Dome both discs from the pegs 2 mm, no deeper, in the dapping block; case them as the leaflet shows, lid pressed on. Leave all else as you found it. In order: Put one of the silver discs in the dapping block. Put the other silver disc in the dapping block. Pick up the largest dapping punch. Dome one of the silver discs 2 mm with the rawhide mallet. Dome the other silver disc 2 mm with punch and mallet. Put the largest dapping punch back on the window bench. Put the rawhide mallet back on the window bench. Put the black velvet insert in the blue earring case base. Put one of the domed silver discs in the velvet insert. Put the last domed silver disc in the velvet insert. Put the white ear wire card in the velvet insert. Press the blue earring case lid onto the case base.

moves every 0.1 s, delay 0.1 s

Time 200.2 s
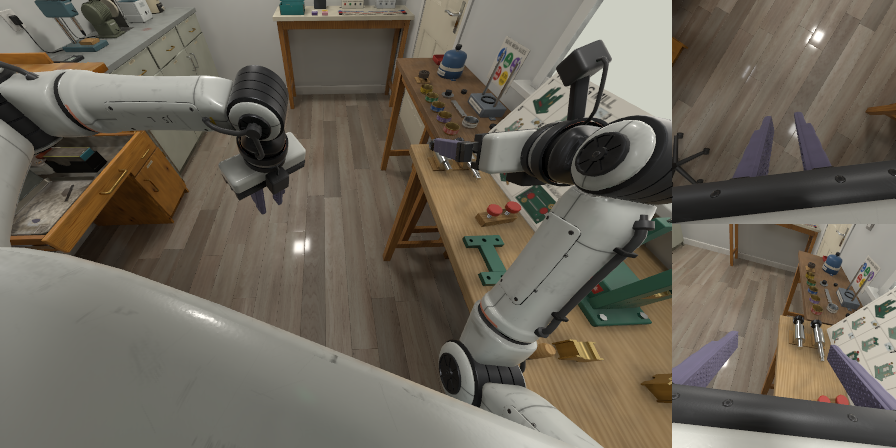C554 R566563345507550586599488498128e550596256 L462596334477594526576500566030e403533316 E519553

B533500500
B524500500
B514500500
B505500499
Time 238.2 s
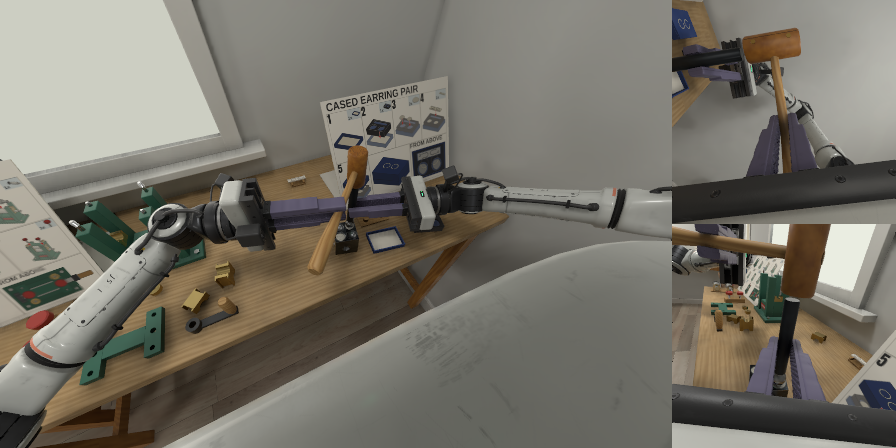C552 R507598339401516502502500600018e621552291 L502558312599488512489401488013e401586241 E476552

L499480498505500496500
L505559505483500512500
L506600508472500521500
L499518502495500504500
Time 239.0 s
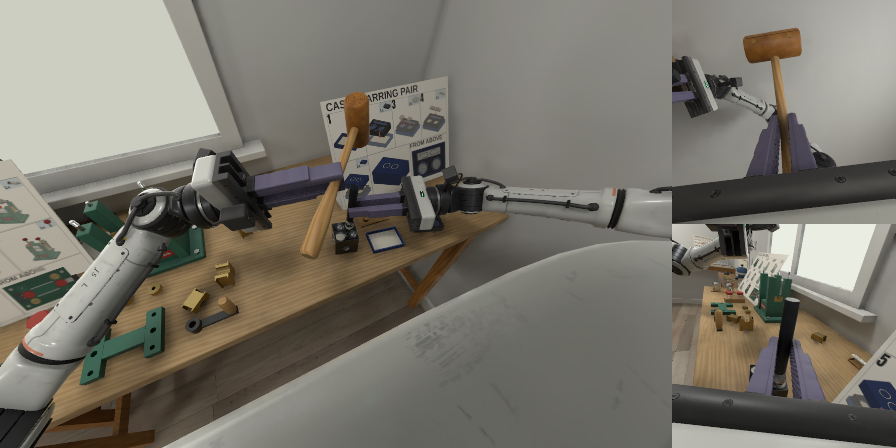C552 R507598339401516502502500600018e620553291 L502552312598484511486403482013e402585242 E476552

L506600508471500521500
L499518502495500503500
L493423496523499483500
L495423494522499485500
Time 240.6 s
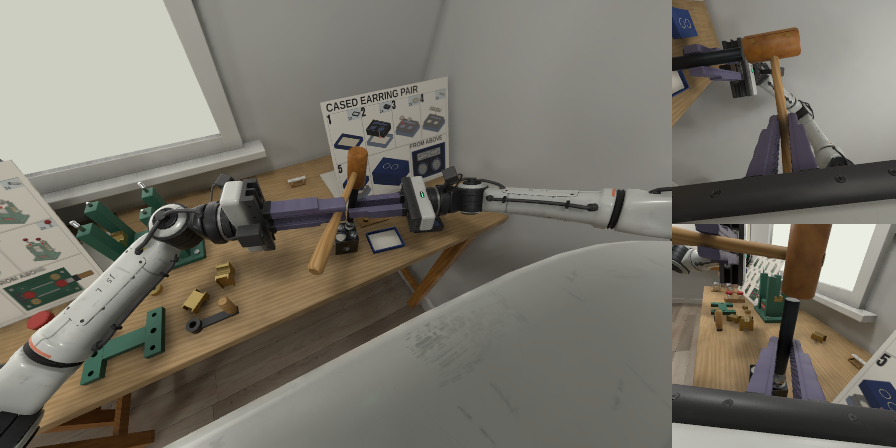C552 R507599339401516502502500600018e621553291 L502558312599488512489401488013e401585241 E476552

L499480497505500497500
L505558505483500512500
L506599508472500521500
L499519502496500503500
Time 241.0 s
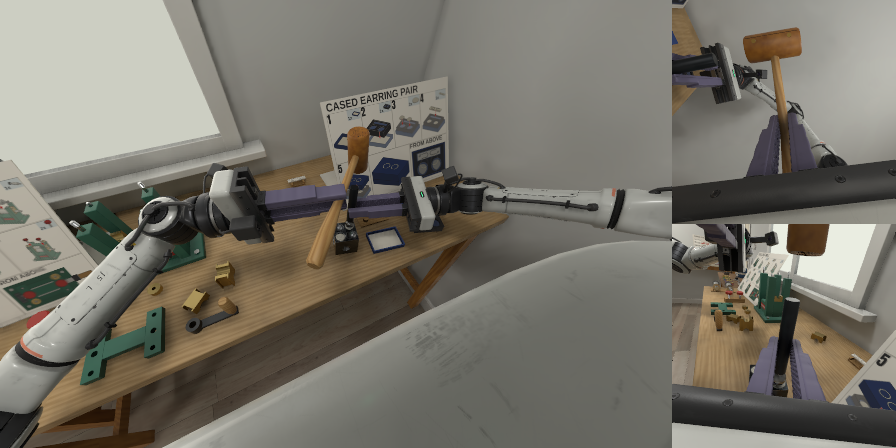C552 R507599340401516502502500600018e621553291 L504573313599501512501400504015e399583241 E476552

L493423496523499484500
L495423494521500485500
L499480497505500497500
L505559505483500512500
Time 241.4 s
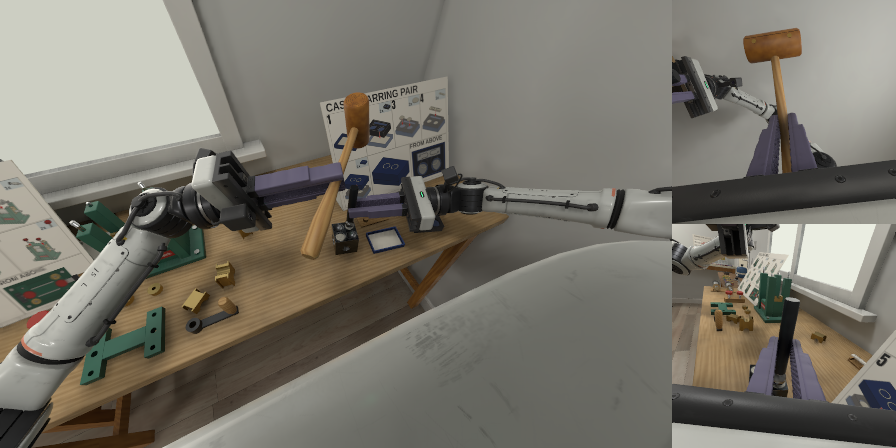C552 R507599339401516502502499600018e620553291 L502552312598484511486402483013e401585242 E476552

L506600508472500521500
L499519502496500503500
L493426496522499485500
L496446495514499490500
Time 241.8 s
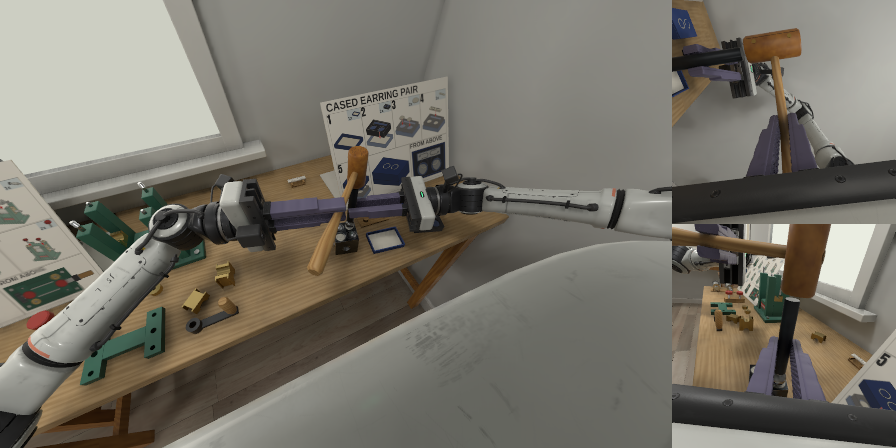C552 R507599339401516502502500600018e621553291 L502559312599488511490401488013e401585241 E476552

L500512500496500503500
L501537504489500508500
L501529503492500506500
L501514501497500503500
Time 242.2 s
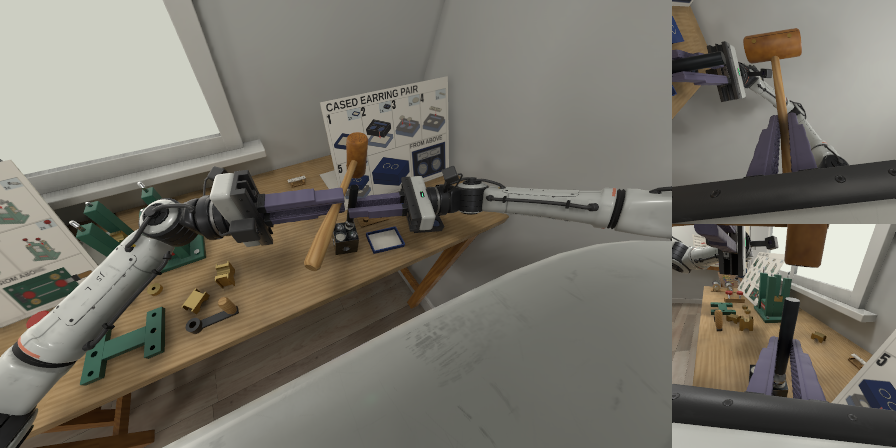C552 R507599339401516502502500600018e621553291 L503567313599496512497400498013e399583241 E476552

L501504500499500501500
L500500500
hold
L499496500502500499500
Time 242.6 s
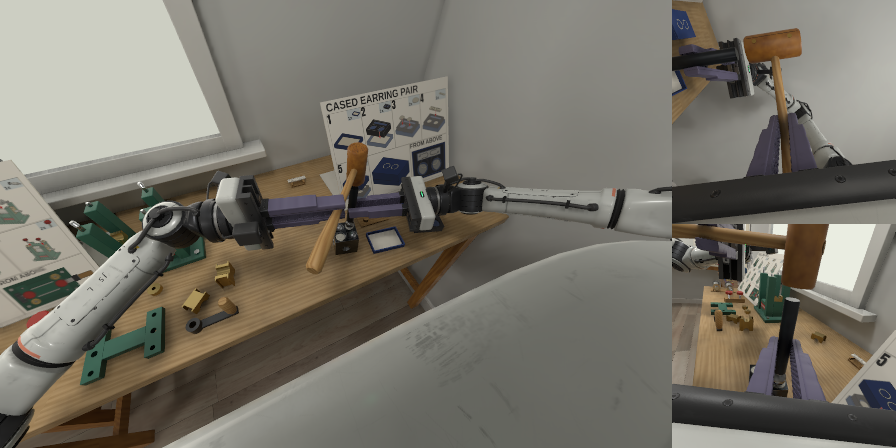C552 R507599339401516502502500600018e620553291 L503568313599498512498400499013e398583241 E476552

R500501501500501499500 L498478498507499495500
R500502501 L498461496512499491500
R501502501500501499500 L498460496512499491500e508508500
L500479499507500495500e507506501
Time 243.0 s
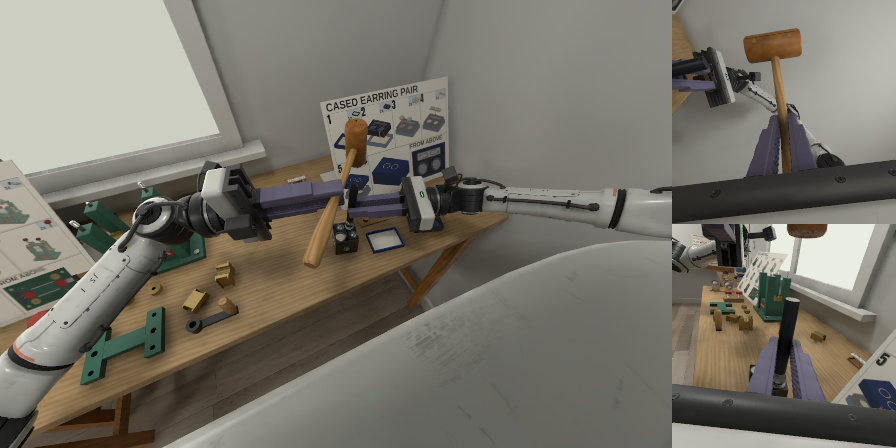C552 R507599340401516503503500600018e621552291 L502555312598487513489402486013e400585240 E476552

L505546505487500509500e496497500
L506594508473500520500e491491501
L499518502495500503500
L493424496523499484500
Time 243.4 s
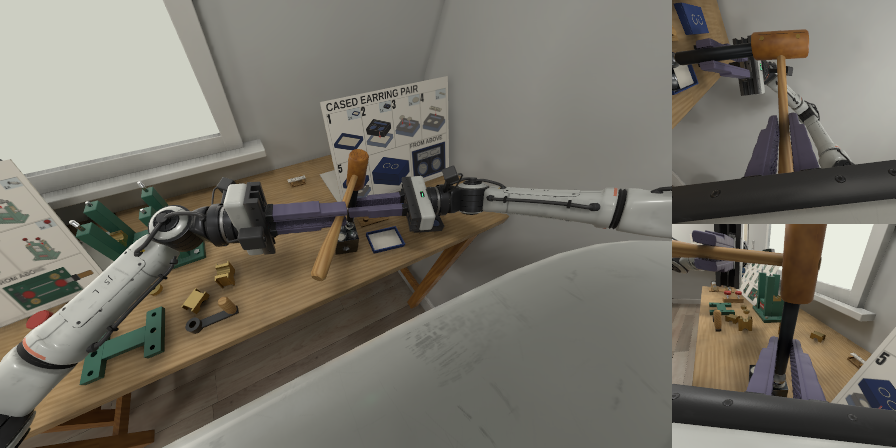C552 R507599340401516503503500600018e621552291 L503570313599498513498400499013e400584240 E476552

L495425494521500485500
L499481497505500497500
L505559505483500513500
L506599508471500521500
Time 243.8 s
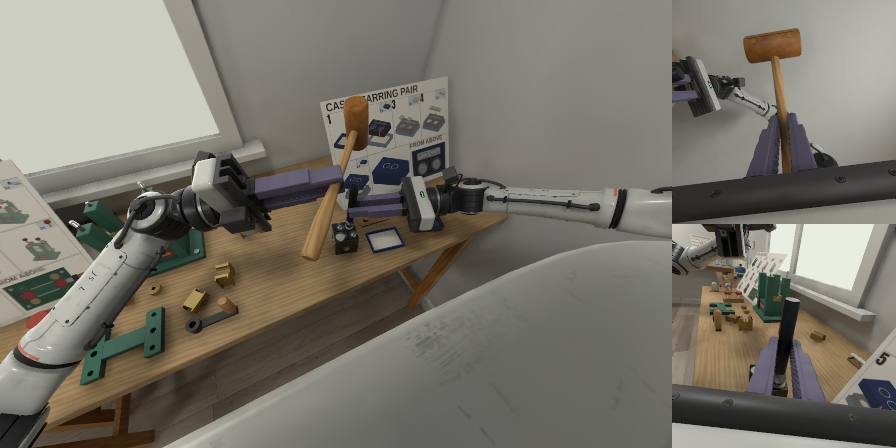C552 R507598340401516503503500600018e621552291 L503562312599493513494400493012e399584241 E476552

L499519502495500503500
L493424496523499484500
L495424494521499485500
L499481498505500496500
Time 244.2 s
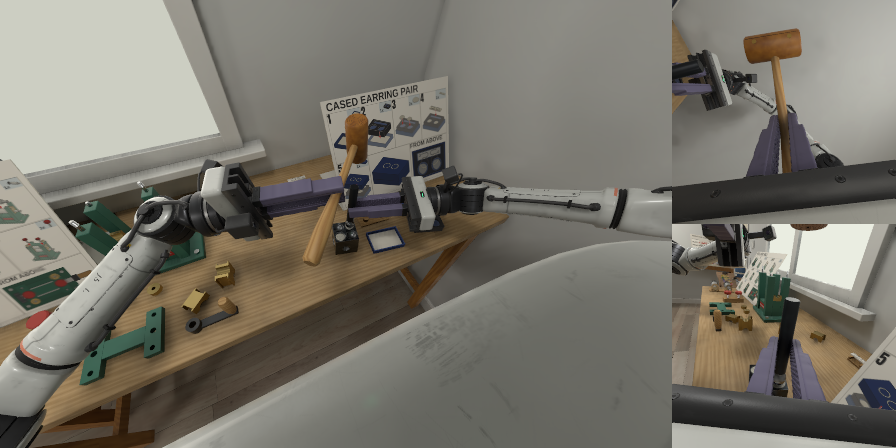C552 R507599340401516503503500600018e621552291 L502552311598483512486403482013e401585241 E476552

L505559505483500512500
L506599508472500521500
L499518502495500504500
L493424496522499484500
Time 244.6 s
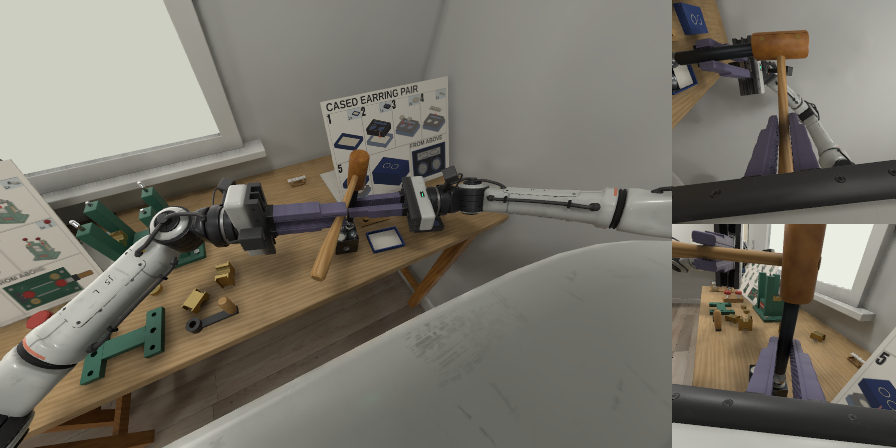C552 R507599340401516503503500600018e621552291 L503570313599498513498400500013e399584240 E476552

L495424494521499485500
L499481498505500497500
L505559505483500513500
L506599508471500521500
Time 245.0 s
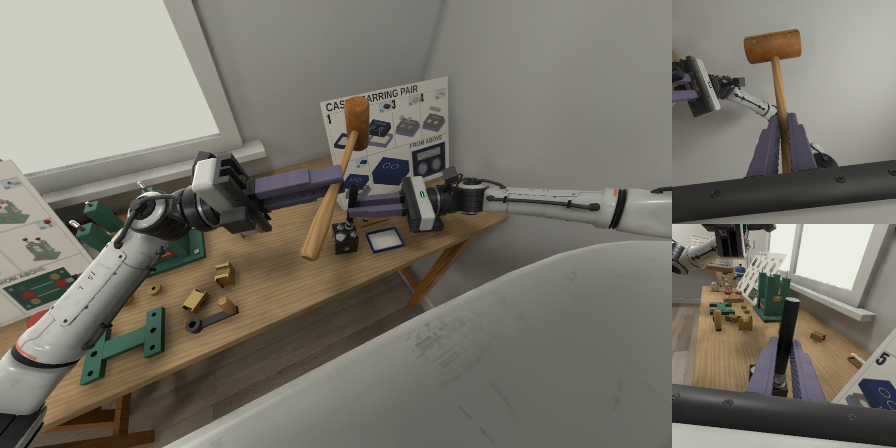C552 R507599340401516503503500600018e621552291 L503562312599494513494400493013e399583241 E476552

L499518502495500503500
L494425496522499485500
L495424494521499486500
L499481498505499497500
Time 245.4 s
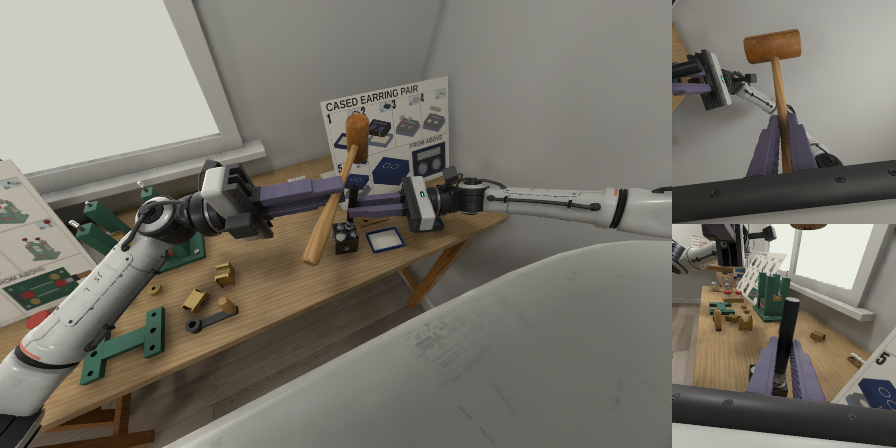C552 R507599340401516503503500600018e621552291 L502552311598483512485403482013e401585241 E476552

L504560506482500513500
L506599508471500522500
L500518502495500503500e500502498
L494426496522499485500e510511498
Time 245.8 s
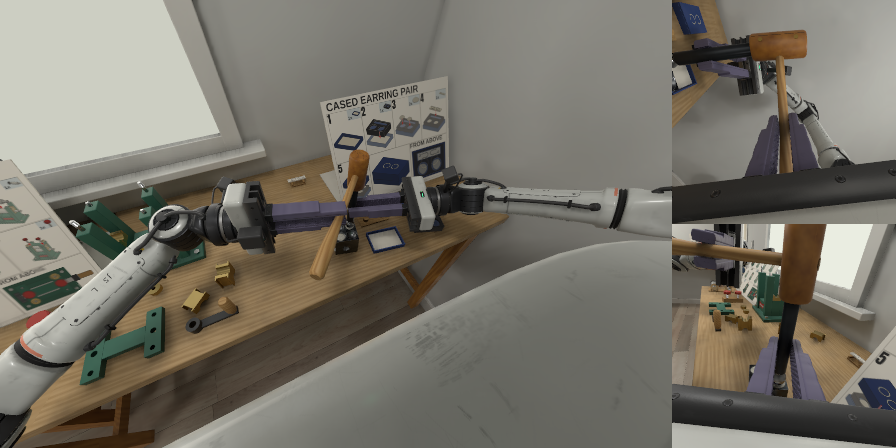C552 R507599340401516503503500600018e621552291 L503570313599497513497400500013e399584240 E476552

L495424494521499486500
L499481498505499497500
L504560505482500513500
L506599508471500522500
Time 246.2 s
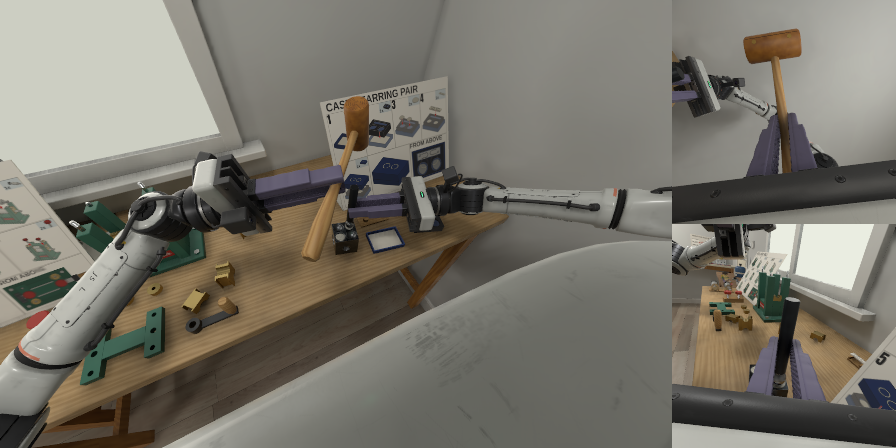C552 R507599340401516503503500600018e621552291 L503562312599493513494400494013e399584241 E476552

L500518502496500503500
L494426497522499484500
L495424494520499486500
L499481498505499498500
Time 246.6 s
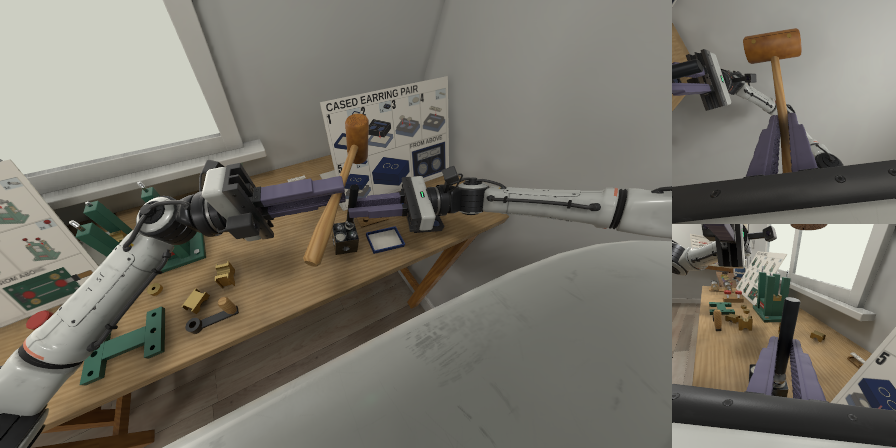C552 R507599340401516503503500600018e621552291 L502552311598483512485403482013e401585241 E476552

L504560505483500513500
L505600508471500521500
L499518502495500503500
L494424496522499484500
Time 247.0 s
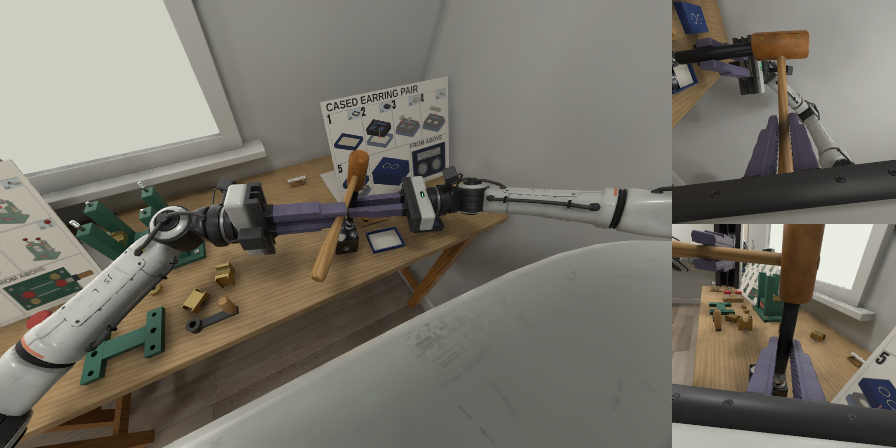C552 R507599340401516503503500600018e621552291 L503570313599498513498400500013e399584240 E476552

L495424494521499485500
L499480498505499497500
L504559506483500513500
L506599508472500521500
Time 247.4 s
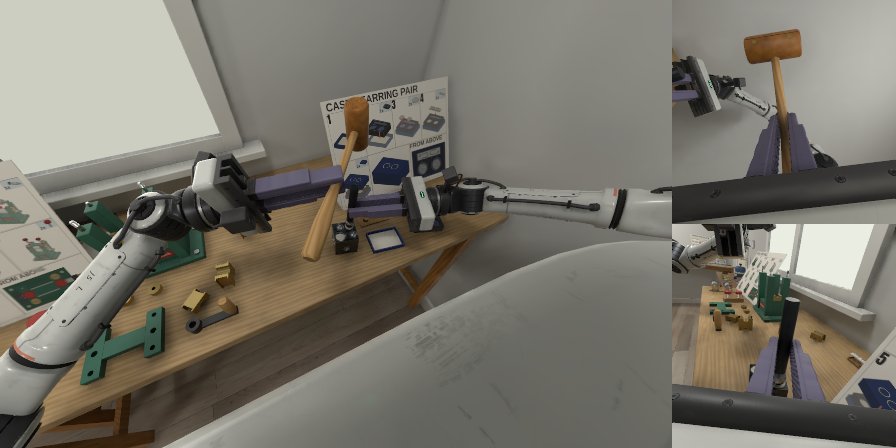C552 R507599340401516503503500600018e621552291 L503563313599494513495400494012e398583241 E476552

L500518502495500503500
L494425496521499485500
L495424494521499486500
L499481498505499497500
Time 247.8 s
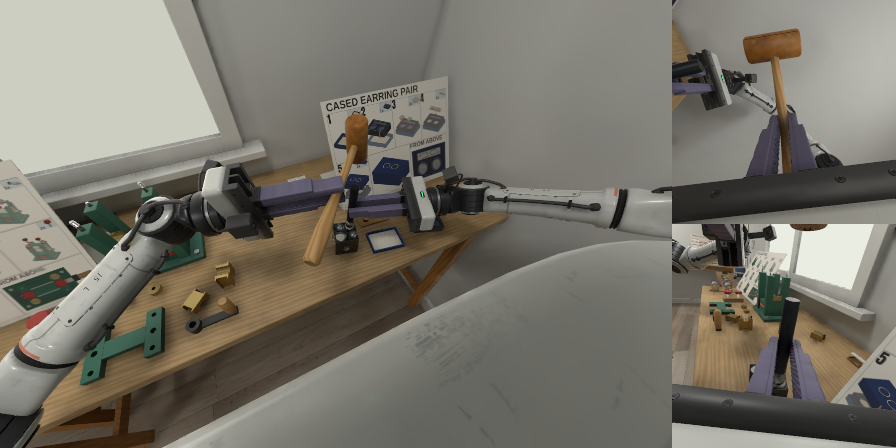C552 R507599340401516503503500600018e621552291 L502552311598483512485403482013e400585241 E476552

L504559505483500513500
L506599508472500521500
L500518502495500503500
L494428496521499485500
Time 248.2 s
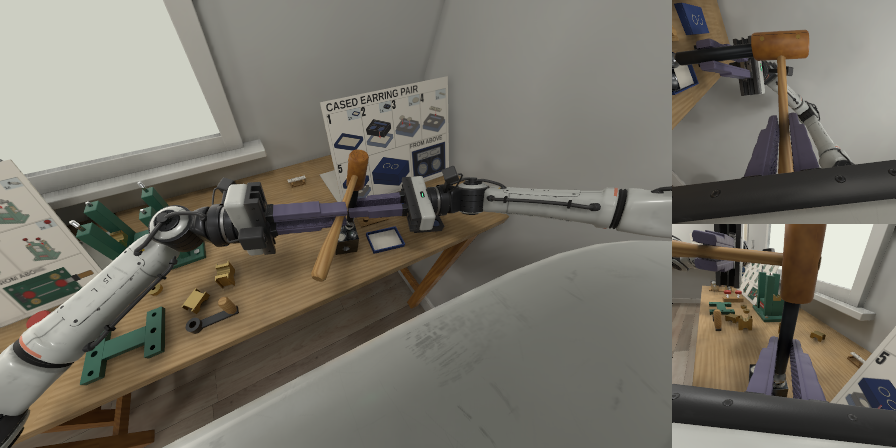C552 R507599340401516503503500600018e621552291 L503570313599498513498400500013e399583240 E476552

L495447495514500490500
L499512500496500504500
L502537503489500508500
L502528503492500506500
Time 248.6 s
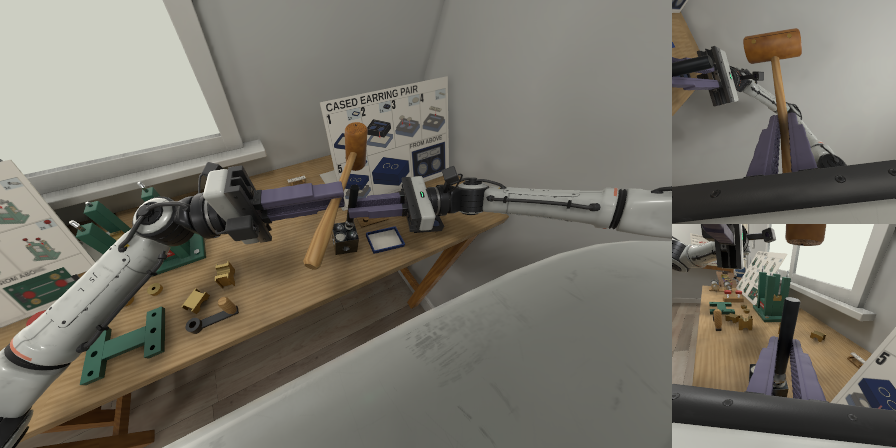C552 R507599339401516503503500600018e621552291 L503564312599495513495400496013e398583240 E476552

L501515502497500503500
hold
L500500499
hold
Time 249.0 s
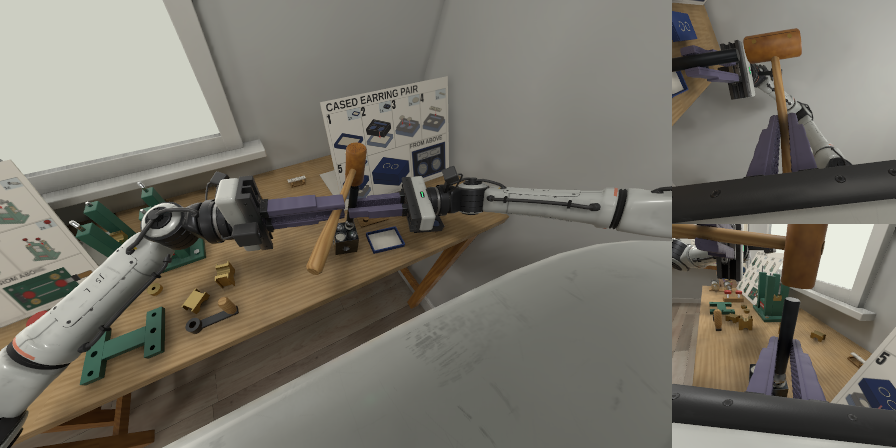C552 R507599339401516503503500600018e621552291 L503568313599498514498400499013e397582240 E476552

L500496500502500499500
R500502501500500498500 L499478498507500495500
L499461496512500491500
R500502501501501498500 L498460497512500491500
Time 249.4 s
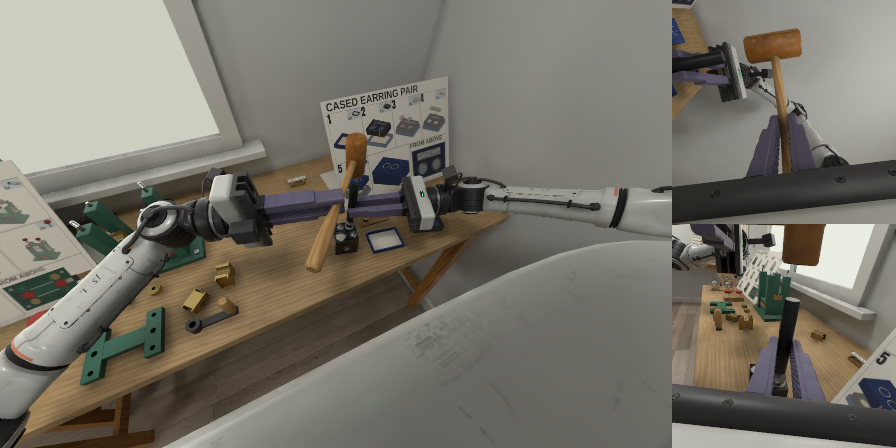C552 R507599340402517503503500600018e621552291 L502560312599490513492401490013e399583240 E476552

L500478499
L504546505487500509500e497498500
R501502501500500499500 L506594508474500520500e493493501
L500518502495500503500
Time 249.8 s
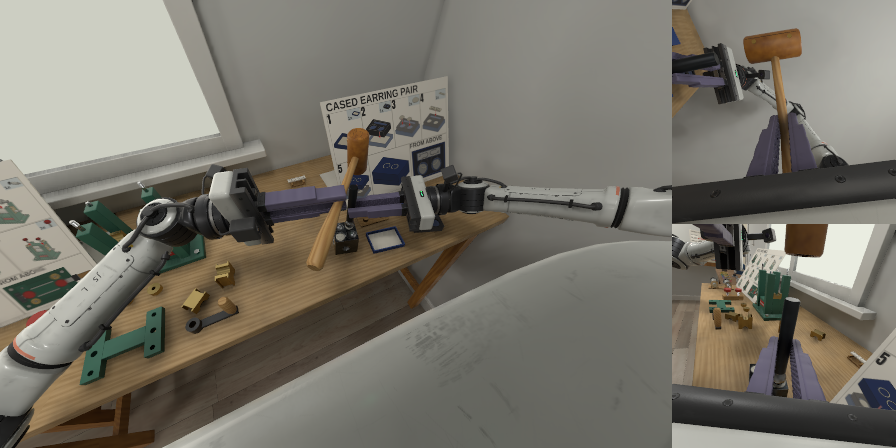C552 R507599340402518503503500600018e621552291 L504573313599501512501400503014e398583241 E476552

L494425496521499485500
L495424494520499486500
L499481498505499497500
L504560505483500513500
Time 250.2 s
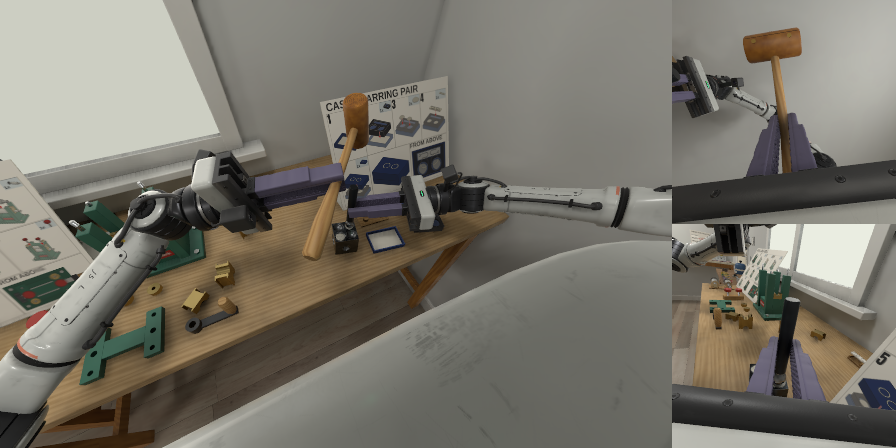C552 R507599339402518503503500600018e621552291 L502552311598484512486403483013e401585241 E476552

L505600508471500522500
L499519502495500503500
L494425497522498484500
L496424494521499486500
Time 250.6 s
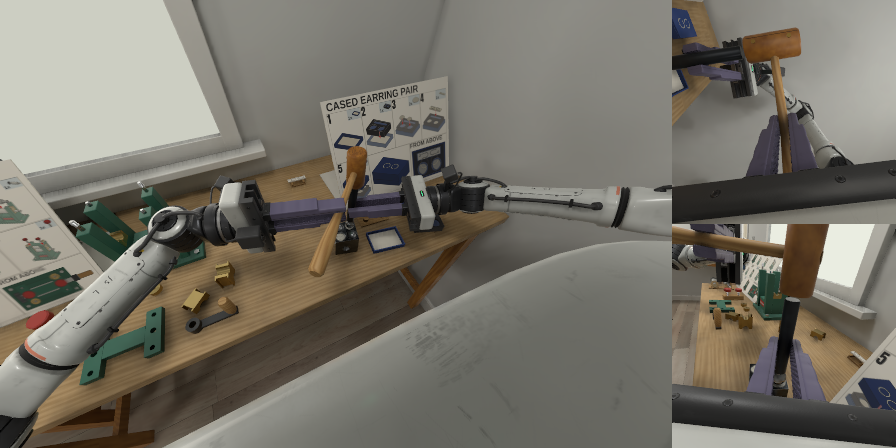C552 R507599339402518503503500600018e621552291 L502558312598487512488401488013e400585240 E476552

L499481498505500498500
L504559506483500513500
L505600508471500521500
L500518502495500503500
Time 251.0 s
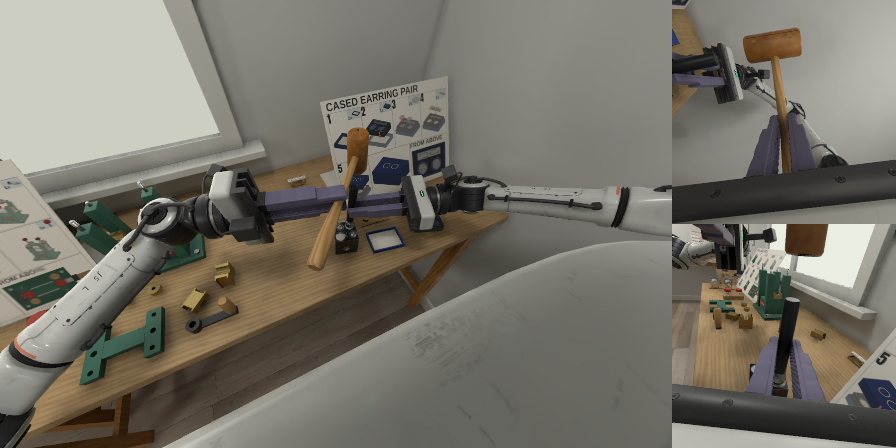C552 R507599340402518503503500600018e621552291 L504573313599501512500400503015e398582241 E476552

L494425497521498485500
L495424494521499486500
L499481497505499497500
L504559505483500513500
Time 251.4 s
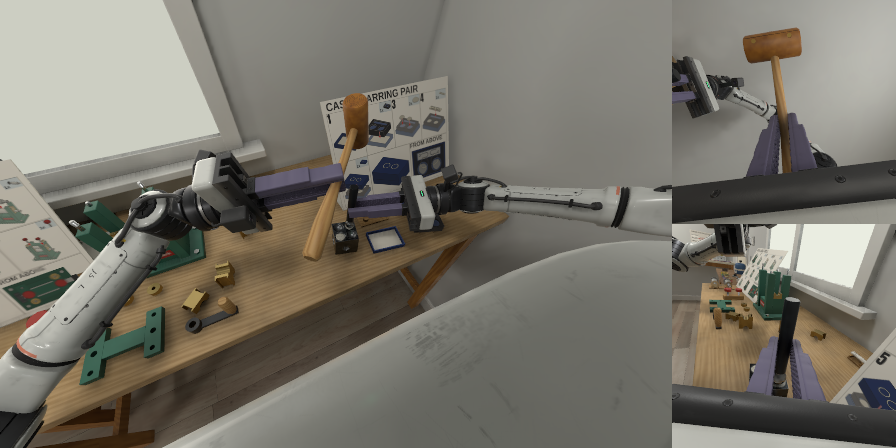C552 R507599339402518503503500600018e621552291 L502552311598484512486403483013e400584241 E476552

L506599508471500522500
L500518502495500503500
L494425496522499484500
L495424494521499486500
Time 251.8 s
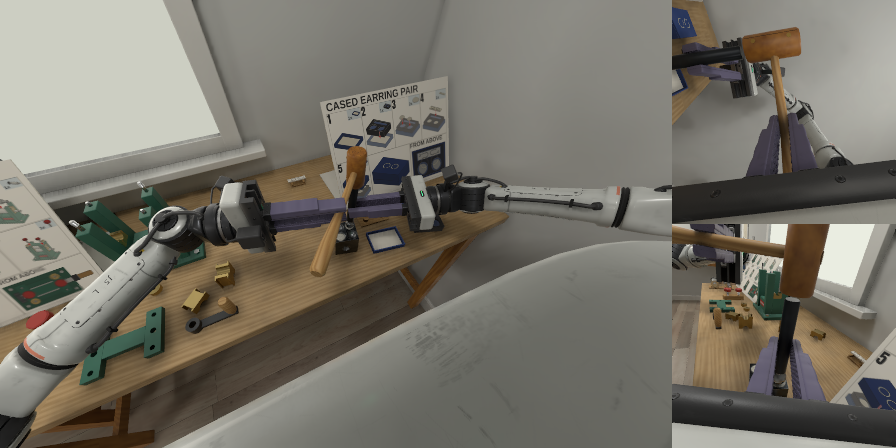C552 R507599339402518503503500600018e621552291 L503558312598487512488401488013e400584241 E476552

L499480498505499498500
L504559506483500513500
L505600508471500521500
L500519501495500503500
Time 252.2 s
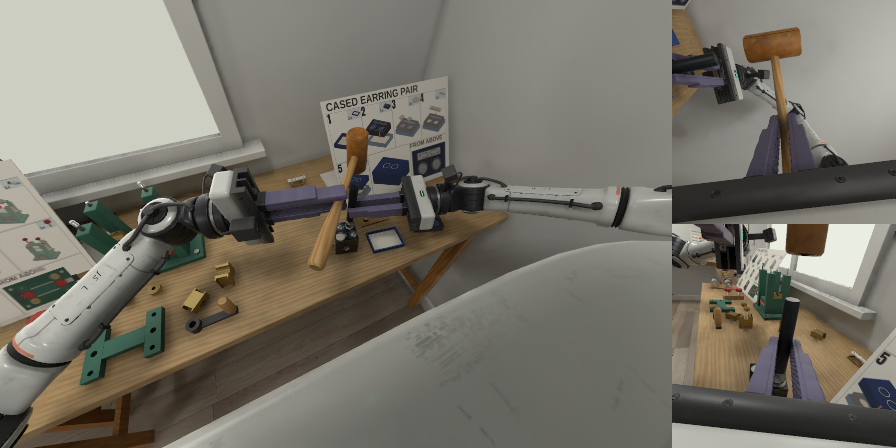C552 R507599340402518503503500600018e621551291 L504573313599501512500400503015e398582241 E476552

L494425496522499485500
L495424494521499487500
L499480498505499498500e501500500
L504559506482500513500e493495497
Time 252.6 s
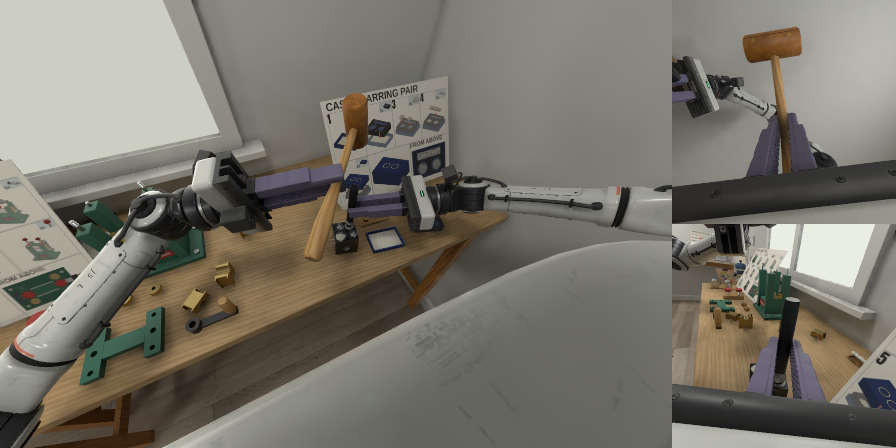C552 R507599339402518503503500600018e621552291 L502552311598484512487402482013e400584241 E476552

L506600508471500521500
L500518502496500503500
L494425496522498484500
L495424494520499486500
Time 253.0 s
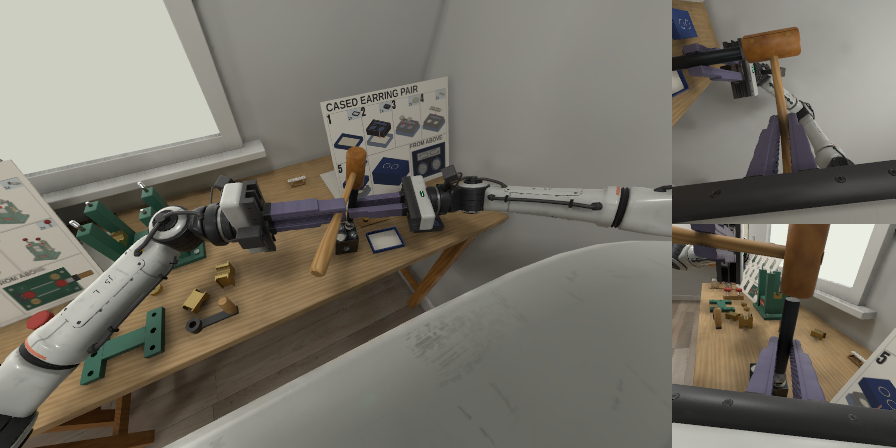C552 R507599339402518503503500600018e621552291 L503558312598487512489401488013e400585240 E476552

L499480498505500497500
L504558505483500513500
L506600508471500522500
L499518502496500503500
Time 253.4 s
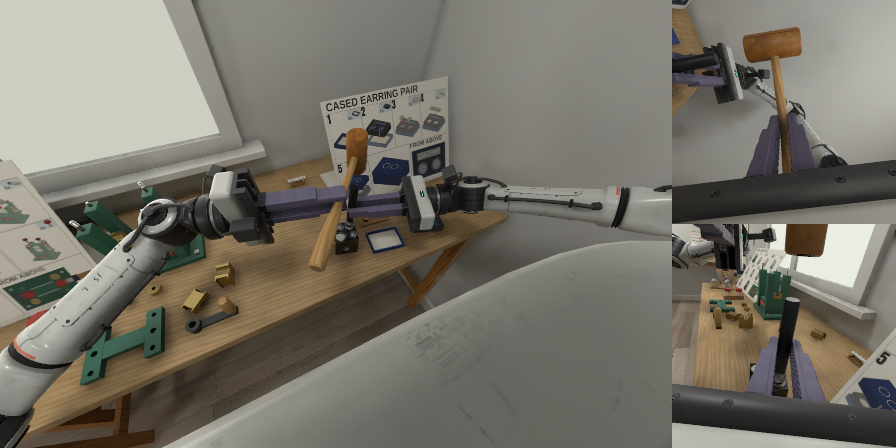C552 R507599340402518503503500600018e621552291 L504573313599501512501400503015e398582241 E476552

L494425496522499484500
L495424494520499486500
L499481498504499498500
L504560505483500513500
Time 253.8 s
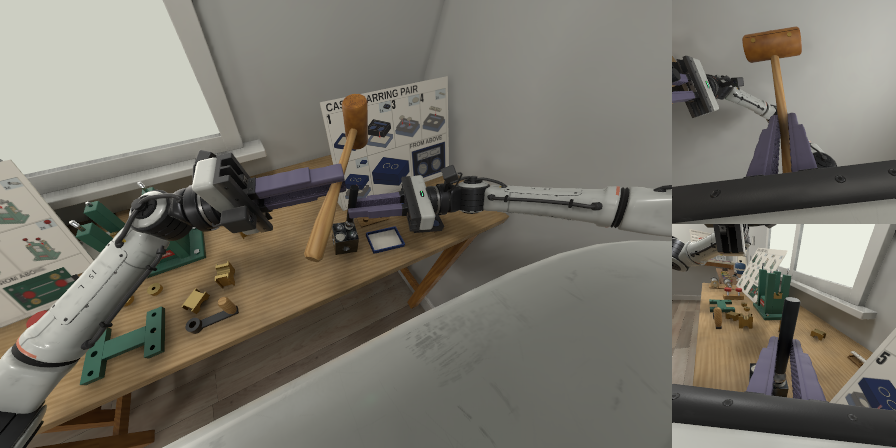C552 R507599339402518503503500600018e621552291 L502552311598484512486402483013e400584241 E476552

L506600508472500521500
L500518502495500503500
L494424496521499485500
L495424494520499486500
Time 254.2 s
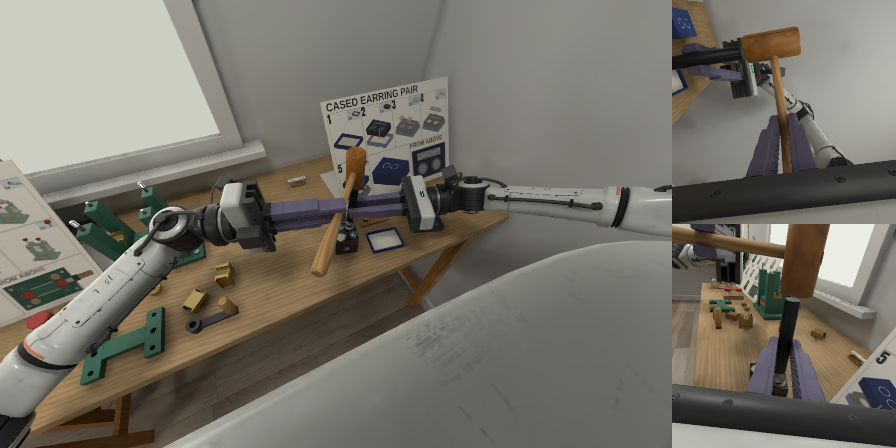C552 R507599339402518503503500600018e621552291 L503558312599488512489401489013e400584241 E476552

L499480498505499497500
L504559505483500513500
L505600508472500522500
L499519502496500503500
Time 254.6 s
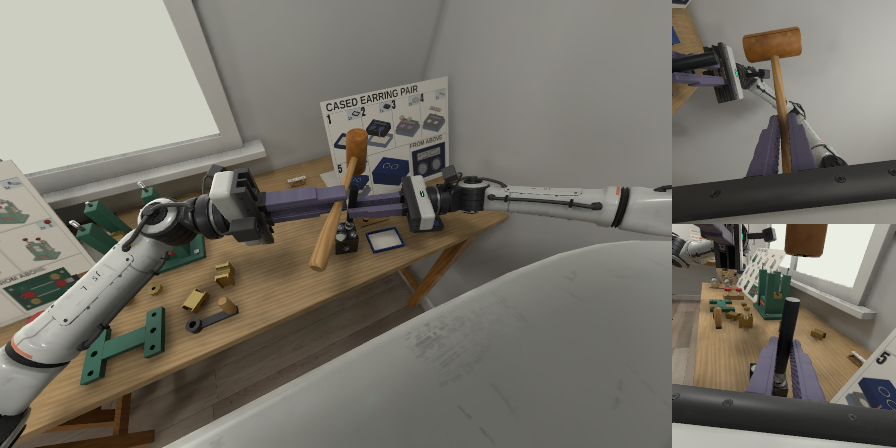C552 R507599340402518503503500600018e621552291 L504573313599502513502400504015e397581241 E476552

L494427496521499484500
L496447495514500491500
L499512500496500504500
L501536503489500507500
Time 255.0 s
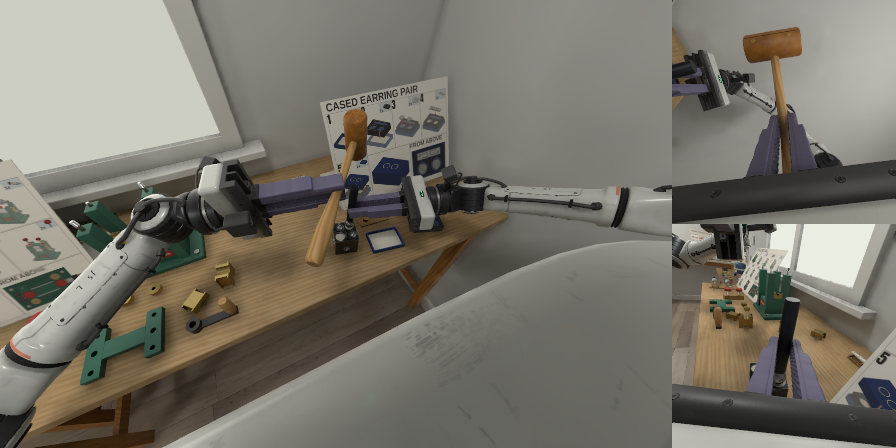C552 R507599339402518503503500600018e621552291 L502561312599492513493401491013e398582241 E476552

L501528503492500506500
L501515502
L501505500499500501500
hold
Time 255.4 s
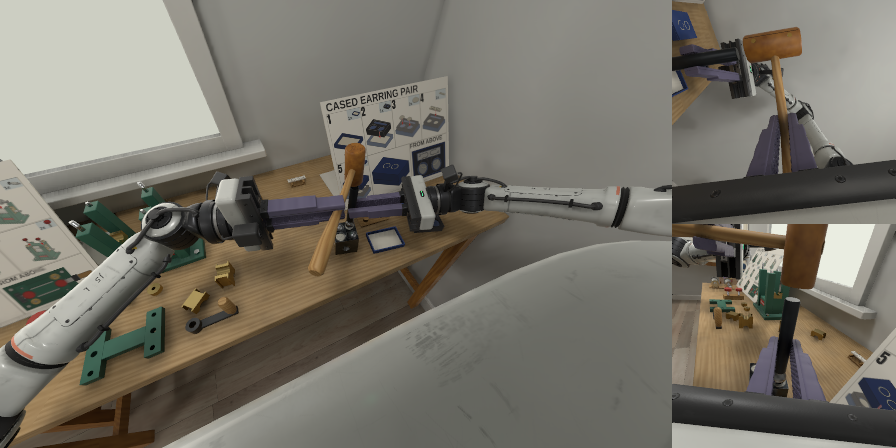C552 R507599339402518503503500600018e621552291 L503569312599498513498400500013e397582241 E476552

hold
L498477499508501495500
R499502501500500498500 L496456498514502490500
L498457497514501490500
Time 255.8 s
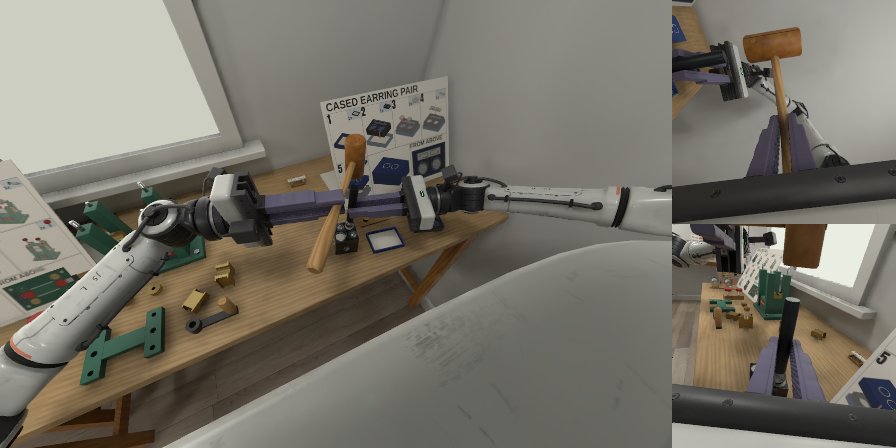C552 R507599339402519503503500600018e621551291 L502559312599491511492401490013e398582241 E476552

R500502501 L500479499
L504546505487500509500
L506594508473500520500
L499519503495500503500
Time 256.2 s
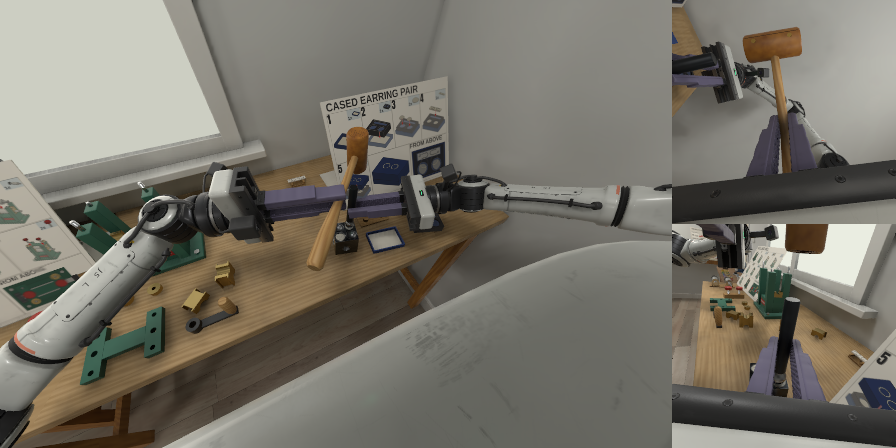C552 R507599340402519503503500600018e621551291 L504573313599501511501400503015e398581242 E476552

L493423496522499484500
L495423493521500485500
L499481497506500497500
L504560506483500513500
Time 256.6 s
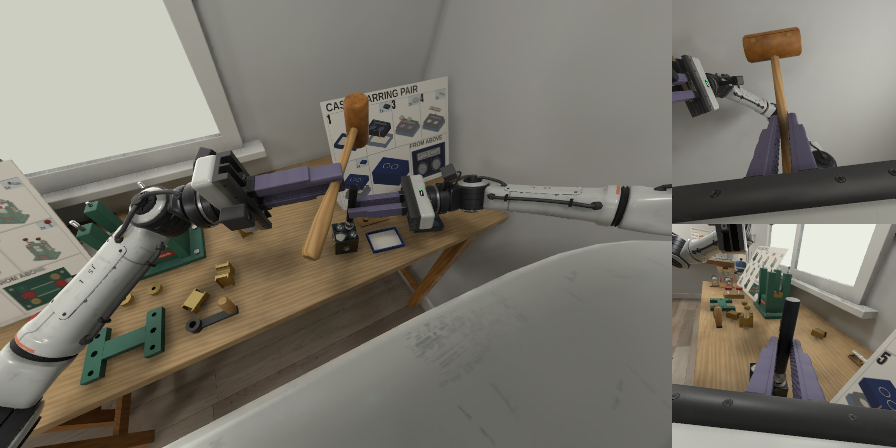C551 R507599340402519503503500600018e621552291 L502552311598484510486403482013e400583242 E476552

L506599509471500521500e492492500
L499518502495500503500e501502498
L493423495523499484500
L495423494522499485500
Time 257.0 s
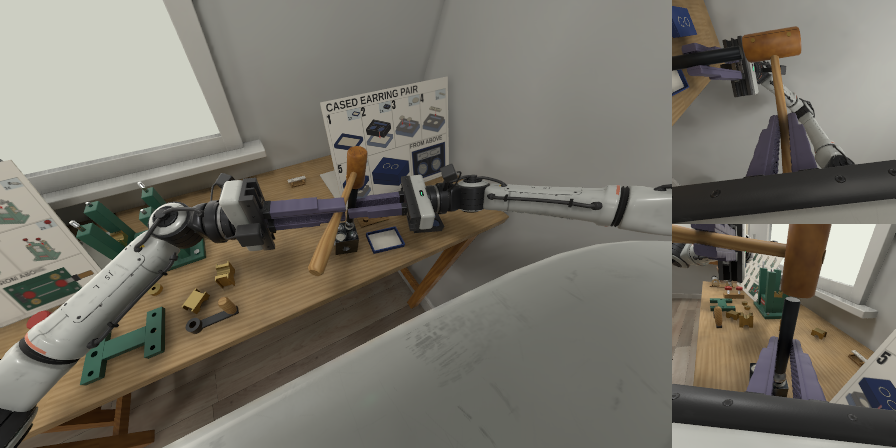C552 R507599339402519503503500600018e621552291 L502558312599488510489401488013e400584241 E476552

L499480498505500496500
L504559506483500512500
L506600509472500521500
L500519502495500504500
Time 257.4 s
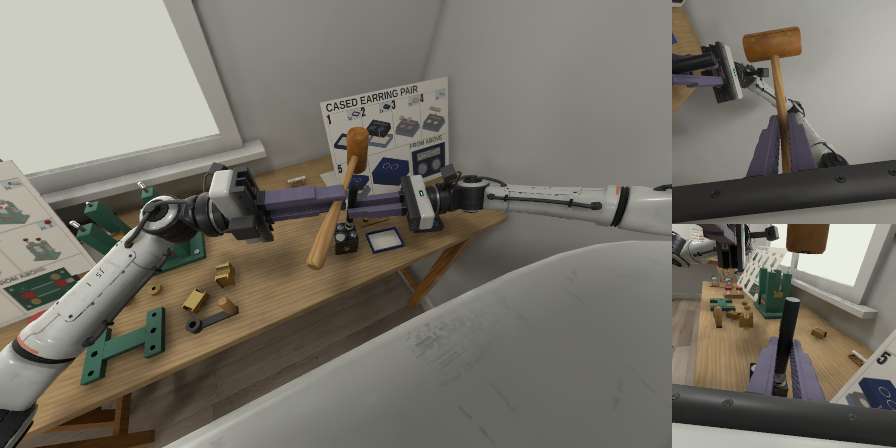C552 R507599340402519503503500600018e621552291 L504573313599501511501400503015e399582242 E476552

L494423495522499484500
L495423493521499485500
L499480498506500497500
L504559506483500513500
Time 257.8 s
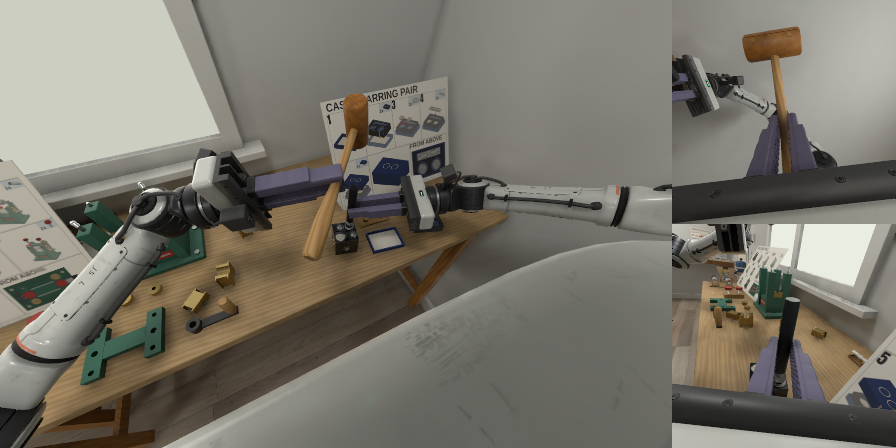C551 R507599340402519503503500600018e621552291 L502552311598484510486403482013e400584242 E476552

L505600509472500521500
L499518502496500503500
L494423495522499484500
L495423493521499485500
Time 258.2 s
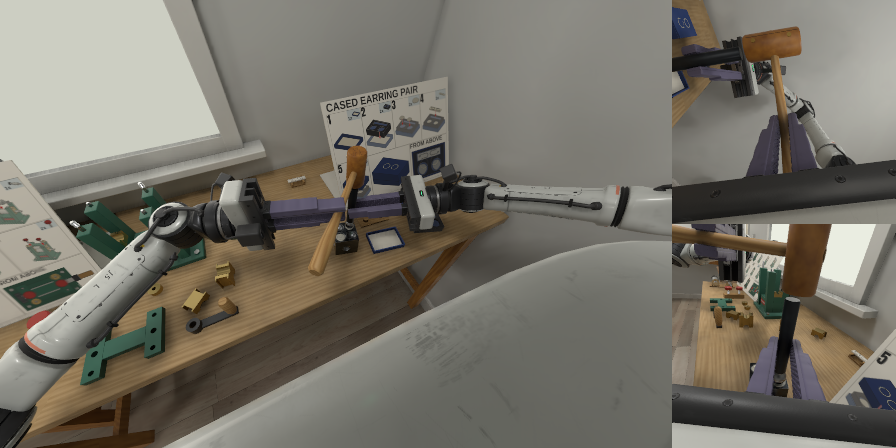C552 R507599339402519502503500600018e621551291 L502558312599488510489401488013e400583242 E476552

L499481497505500496500
L504559506483500512500
L506599509472500521500
L499519502495500504500
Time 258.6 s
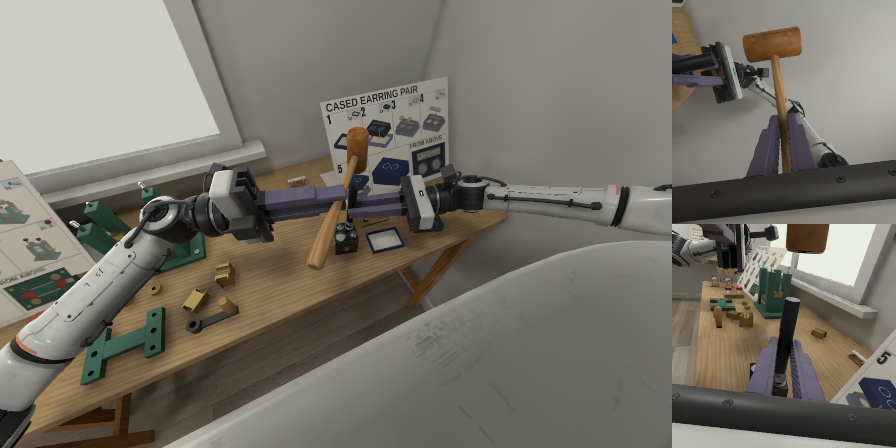C552 R507599340402519503503500600018e621552291 L504573313599501511501400503015e398582242 E476552

L493427495521499485500
L496447495515500490500
L500513500496500504500
L501537504489500508500
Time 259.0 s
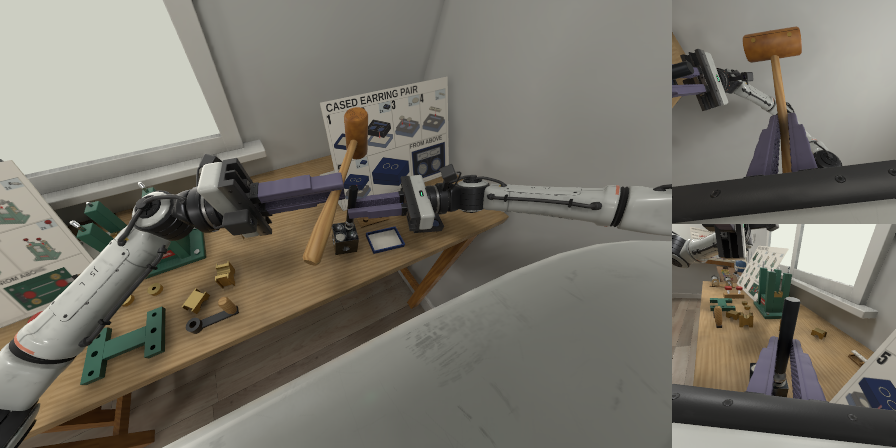C552 R507599339402519503503500600018e621552291 L502561312599491511492401490013e398582241 E476552

L501528503492500506500
L501515502497500503500
hold
hold
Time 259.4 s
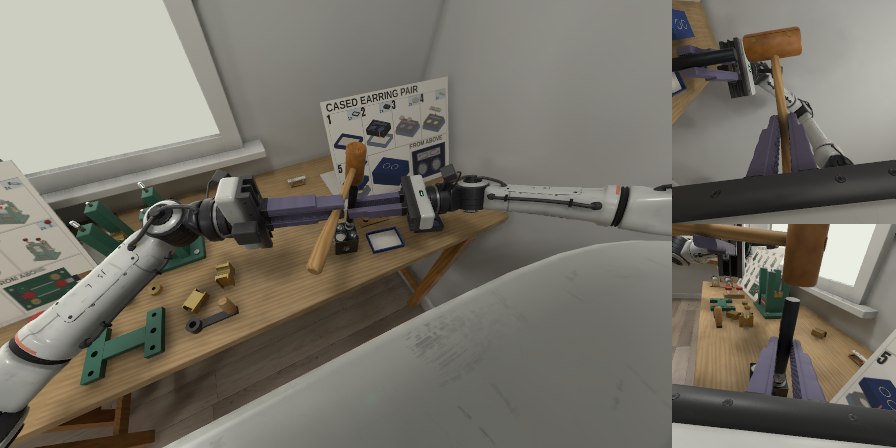C552 R507599339402519502503500600018e621552291 L503568313599498511498400498013e398582241 E476552

hold
hold
R497493497 L498487497500500500500
R494485492 L496476494
R489485486 L491480487500500500500
